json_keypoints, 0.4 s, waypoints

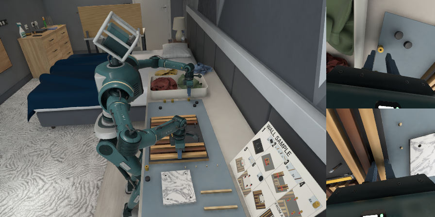R 348 -326 47, 0 0 -100, -2 -100 0, 21. L 490 295 78, 0 0 -100, -2 -100 0, 30. Base. Camera 263 -1155 858, 1 85 -53, 100 -5 -5
{"right": {"points": [347.2, -326.4, 167.1, 348.1, -305.8, 47.1, 347.4, -347.1, 47.1]}, "left": {"points": [490.5, 294.2, 198.4, 489.9, 269.4, 78.3, 490.7, 319.7, 78.5]}, "base": [0.0, 0.0, 0.000]}

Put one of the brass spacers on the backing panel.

{"right": {"points": [347.3, -326.3, 173.6, 348.3, -298.2, 53.6, 347.4, -354.6, 53.6]}, "left": {"points": [490.1, 294.6, 195.4, 489.5, 269.8, 75.4, 490.3, 320.1, 75.5]}}
